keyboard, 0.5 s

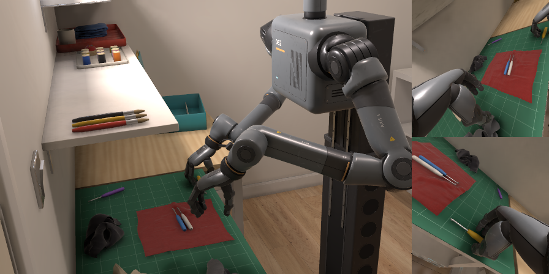R -62 784 1496, 3 100 2, -98 3 -20, 30, tips 17 24 124, 26 70 125, 6 70 125, -15 70 121. L -15 637 1056, 0 100 0, 94 0 -34, 50, tips 17 -13 124, 27 -80 125, 6 -80 125, -16 -80 121. Base. Camera 1581, -2 38 93, 100 6 0

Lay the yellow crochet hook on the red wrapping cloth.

R> x15 thumb 0 8 0 index -1 -9 0 middle 0 -7 0 ring 0 -7 0 L> x1
